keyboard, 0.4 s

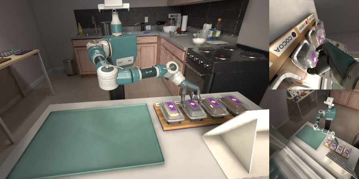R 290 440 604, 7 83 -55, 99 0 11, 46, tips 14 5 125, 15 89 126, 6 44 70, -10 40 62, -21 40 56. Base. Camera 516, -2 49 87, 100 4 0

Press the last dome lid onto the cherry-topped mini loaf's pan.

> w2 x15 middle 0 0 -3 ring 0 1 -2 little -1 1 -3
